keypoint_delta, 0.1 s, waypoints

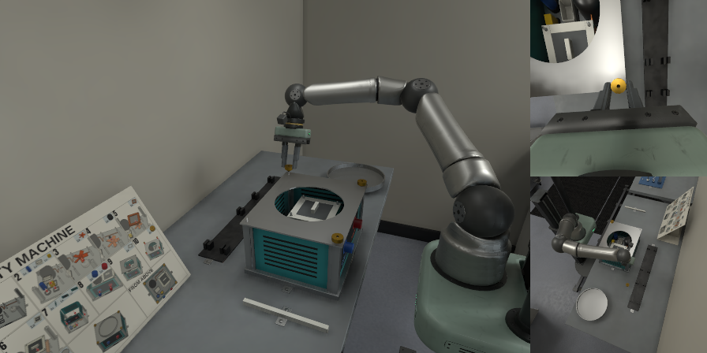R 59 464 1020, -14 95 -29, -91 0 42, 27. Base. Camera 671, -2 44 90, 100 5 0

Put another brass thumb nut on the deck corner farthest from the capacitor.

R500506500476499511524499488 B500500500
